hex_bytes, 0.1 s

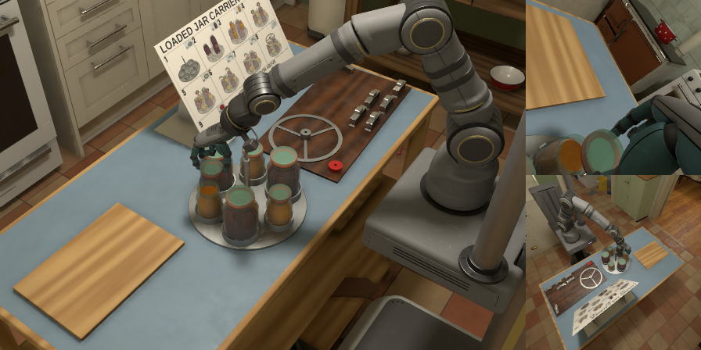R -105 874 947, 1 100 1, -99 1 15, 28, tips 13 12 105, 13 67 106, 5 38 52. Base. Camera 1816, 0 69 73, 100 0 0

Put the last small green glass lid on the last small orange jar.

81380B84880C7FD7F7D80800800800800800800800800800800800800
